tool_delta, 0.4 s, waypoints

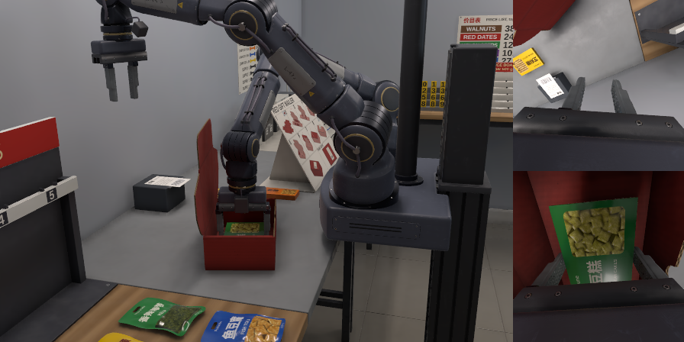R -42 515 1141, 0 100 0, 100 0 -4, 98. L -305 169 1163, 0 100 0, -74 0 -67, 40. Base. Camera 545, -1 29 96, 100 2 0

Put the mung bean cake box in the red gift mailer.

R502499512501500500510 L501500500500500500500 B500500500
